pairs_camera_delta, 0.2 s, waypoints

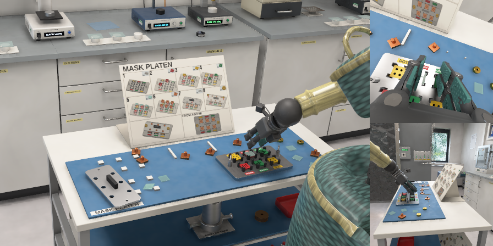R 245 57 1832, -33 39 86, 90 -15 41, 35. Camera 963, 6 -89 -46

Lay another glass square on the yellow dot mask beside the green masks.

position x=+40 y=-12 z=+20 rotation rx=-0.1 ry=+0.4 rz=+0.2 grip=+19
